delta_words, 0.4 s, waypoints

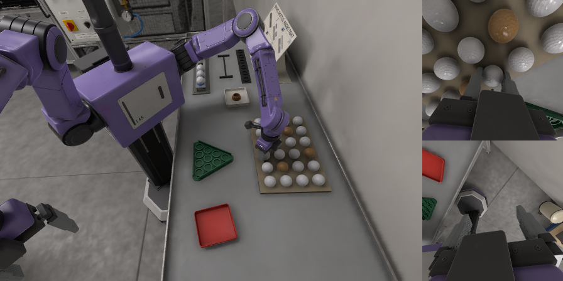R -340 399 66, 0 100 0, -67 0 -75, 94. L 175 710 457, 0 100 0, -70 0 -71, 41. Base. Camera 1623, -5 80 60, 100 7 0

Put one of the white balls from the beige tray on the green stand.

R right 0 L left 12 up 45 near 3 cw 1 close 10 B500500500
